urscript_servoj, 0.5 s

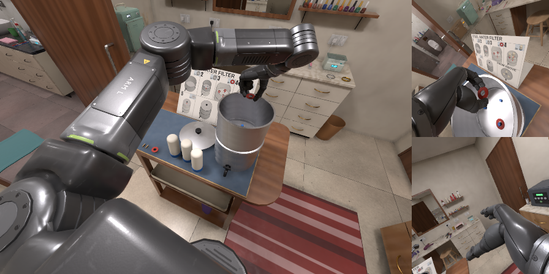R joints 12 50 70 139 -98 91 -104, 282 -369 1372, 75 60 -30, 67 -67 32, 96, tips 15 -12 123, 21 106 124, 4 106 125, -13 107 122, -28 104 102. L joints 105 14 -100 70 72 -108 120, 573 169 1145, 3 -1 -100, -34 -94 0, 26, tips 15 -25 125, 24 -67 125, 7 -66 125, -10 -43 56, -22 -42 51. Torso joints 380. Base. Head 30 48. Camera 60 71 1472, 58 32 -75, 50 -87 2
servoj([0.2168, 0.8706, 1.2287, 2.4265, -1.7159, 1.5899, -1.8179]) # right
rq_move(0) # right
set_thumb([0.015, -0.012, 0.123]) # right
set_index([0.021, 0.106, 0.124]) # right
set_middle([0.004, 0.106, 0.125]) # right
set_ring([-0.013, 0.107, 0.122]) # right
set_little([-0.028, 0.104, 0.102]) # right
servoj([1.8286, 0.2459, -1.7529, 1.2178, 1.2620, -1.8886, 2.0865]) # left
rq_move(186) # left
set_thumb([0.015, -0.025, 0.125]) # left
set_index([0.024, -0.067, 0.125]) # left
set_middle([0.007, -0.066, 0.125]) # left
set_ring([-0.010, -0.043, 0.056]) # left
set_little([-0.022, -0.042, 0.051]) # left
set_torso([0.380])
set_base([0.000, 0.000, 0.0000])
set_head([0.5220, 0.8395])

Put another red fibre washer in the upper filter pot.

servoj([1.7327, 0.2623, -1.8069, 1.2644, 1.2213, -1.8059, 2.1701]) # left
rq_move(225) # left
set_thumb([0.016, -0.036, 0.122]) # left
set_index([0.023, -0.063, 0.124]) # left
set_middle([0.006, -0.061, 0.124]) # left
set_ring([-0.011, -0.042, 0.056]) # left
set_little([-0.021, -0.041, 0.051]) # left
set_base([0.000, 0.000, -0.0004])
